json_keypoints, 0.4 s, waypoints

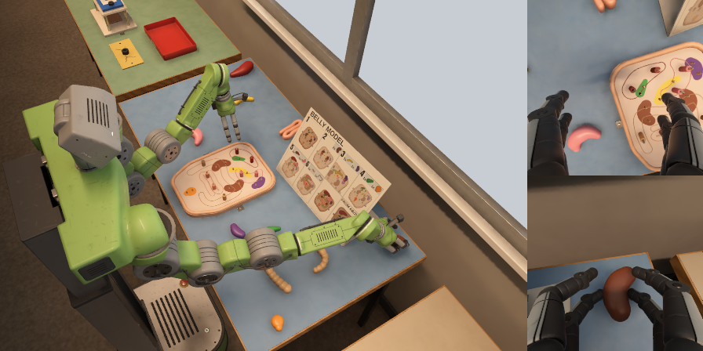R 821 -365 63, 67 -9 -73, -14 -99 0, 47, tips 18 -32 146, 18 31 147, -18 25 148, -18 -24 148. L 542 319 148, 13 -4 -99, -32 -95 -1, 126, tips 18 74 147, 18 -74 147, -18 -74 147, -18 74 147. Base. Camera 87 -745 1316, 30 53 -79, 87 -49 0
{"right": {"points": [739.7, -354.0, 150.6, 825.1, -331.9, 62.6, 816.0, -398.3, 62.6], "thumb": [18.4, -31.6, 146.3], "index": [18.4, 31.4, 146.5], "middle": [-18.4, 24.8, 147.7], "ring": [-18.4, -24.0, 147.8]}, "left": {"points": [525.9, 324.0, 267.0, 518.6, 250.2, 147.6, 564.8, 388.7, 148.5], "thumb": [18.4, 74.0, 146.6], "index": [18.4, -74.1, 146.5], "middle": [-18.4, -74.1, 146.5], "ring": [-18.4, 74.1, 146.5]}, "base": [0.0, 0.0, 0.000]}

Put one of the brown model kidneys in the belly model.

{"right": {"points": [610.1, -346.2, 206.2, 698.1, -349.2, 118.0, 670.7, -410.4, 118.3], "thumb": [18.4, -31.4, 146.3], "index": [18.4, 31.5, 146.4], "middle": [-18.4, 8.0, 142.8], "ring": [-18.4, -7.3, 143.0]}, "left": {"points": [524.7, 324.2, 267.6, 517.5, 250.5, 148.2, 563.7, 389.1, 149.2]}, "base": [-0.1, 0.1, 0.000]}
